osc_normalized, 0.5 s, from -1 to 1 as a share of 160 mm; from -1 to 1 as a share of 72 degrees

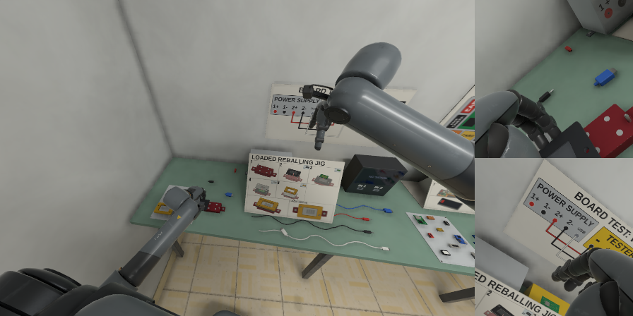R 597 -88 475, 0 0 -100, 100 0 0, 96, tips 17 -13 122, 29 106 124, 6 107 125, -18 107 121. L 503 328 64, 3 1 -100, -99 -12 -4, 52, tips 17 -12 124, 27 -80 124, 6 -80 125, -13 -42 56. Base. Camera 131 24 742, 72 22 -66, 29 -96 0

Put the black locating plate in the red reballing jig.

[0.000, 0.000, 0.000, 0.000, 0.000, 0.000, -1.00, 0.000, 0.000, 0.000, 0.000, 0.000, 0.000, 0.000, 0.000, 0.000, 0.000, 0.000, 0.000, 0.151, -0.295, -0.067, -0.001, -0.002, 0.011, 0.23, 0.000, 0.000, 0.000, 0.000, 0.000, 0.000, 0.000, 0.000, 0.000, 0.000, 0.000, 0.000, 0.000, 0.000, 0.000]
